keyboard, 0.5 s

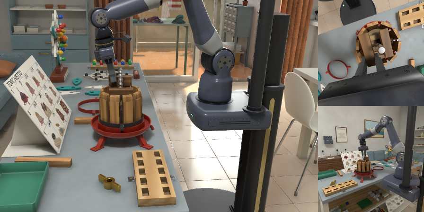R -164 354 1248, 19 98 3, 14 0 -99, 24. Base. Camera 587, 1 35 94, 100 -2 0

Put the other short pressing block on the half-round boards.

> d1 f23 s4 e1 x24
